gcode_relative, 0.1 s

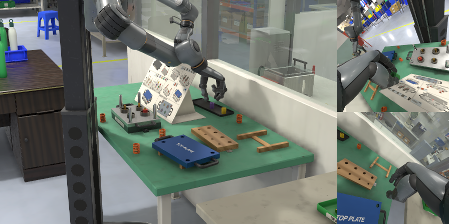R 462 -221 252, 0 0 -100, 92 40 1, 24, tips 17 26 124, 25 67 124, 6 67 124, -13 40 66. L 318 235 305, 0 -1 -100, 23 97 -1, 13, tips 17 -31 124, 25 -60 125, 6 -60 125, -13 -42 57. Base. Camera 419 -2049 828, -6 94 -33, 100 7 -1

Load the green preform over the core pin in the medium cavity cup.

T2 G91 G1 X-12.7 Y-10.1 Z-13.0 A0.0 B0.0 C-4.1 S0.0
